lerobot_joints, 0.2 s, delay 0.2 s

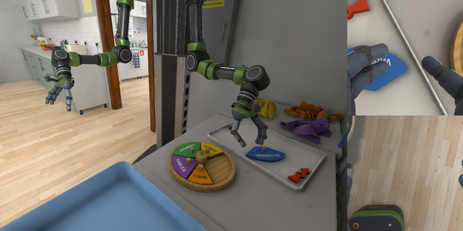R joints 15 4 92 44 -86 62, 571 -261 94, 45 -2 -89, 6 -100 5, 126, tips 0 -75 146, 12 74 147, -12 74 147. L joints 62 3 91 39 -87 48, 385 610 84, 34 42 -84, 54 -82 -20, 40, tips 0 29 145, 12 -28 146, -12 -28 147. Torso joints 782. Base. Camera 949 590 417, -79 -42 -44, -49 87 3
{"right_j1.pos": 15.3, "right_j2.pos": 3.8, "right_j3.pos": 91.7, "right_j4.pos": 43.7, "right_j5.pos": -86.3, "right_j6.pos": 61.7, "right_grip.pos": 100, "right_thumb_x.pos": 0.0, "right_thumb_y.pos": -74.8, "right_thumb_z.pos": 145.6, "right_index_x.pos": 11.5, "right_index_y.pos": 73.6, "right_index_z.pos": 146.7, "right_middle_x.pos": -11.5, "right_middle_y.pos": 73.6, "right_middle_z.pos": 146.7, "left_j1.pos": 61.7, "left_j2.pos": 2.9, "left_j3.pos": 90.9, "left_j4.pos": 38.9, "left_j5.pos": -86.9, "left_j6.pos": 47.6, "left_grip.pos": 31, "left_thumb_x.pos": 0.0, "left_thumb_y.pos": 28.8, "left_thumb_z.pos": 145.3, "left_index_x.pos": 11.5, "left_index_y.pos": -28.0, "left_index_z.pos": 146.4, "left_middle_x.pos": -11.5, "left_middle_y.pos": -28.0, "left_middle_z.pos": 146.6, "t1.pos": 781.8, "forward.pos": 0.0, "left.pos": 0.0, "turn_left.pos": 0.0}

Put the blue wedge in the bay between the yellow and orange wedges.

{"right_j1.pos": 15.3, "right_j2.pos": 3.8, "right_j3.pos": 91.7, "right_j4.pos": 43.7, "right_j5.pos": -86.3, "right_j6.pos": 61.7, "right_grip.pos": 100, "right_thumb_x.pos": 0.0, "right_thumb_y.pos": -74.8, "right_thumb_z.pos": 145.6, "right_index_x.pos": 11.5, "right_index_y.pos": 73.6, "right_index_z.pos": 146.8, "right_middle_x.pos": -11.5, "right_middle_y.pos": 73.6, "right_middle_z.pos": 146.8, "left_j1.pos": 69.1, "left_j2.pos": 10.7, "left_j3.pos": 82.5, "left_j4.pos": 35.8, "left_j5.pos": -97.2, "left_j6.pos": 53.7, "left_grip.pos": 32, "left_thumb_x.pos": 0.0, "left_thumb_y.pos": 28.9, "left_thumb_z.pos": 145.3, "left_index_x.pos": 11.5, "left_index_y.pos": -28.4, "left_index_z.pos": 146.3, "left_middle_x.pos": -11.5, "left_middle_y.pos": -28.1, "left_middle_z.pos": 146.6, "t1.pos": 781.8, "forward.pos": 0.0, "left.pos": 0.0, "turn_left.pos": 0.0}
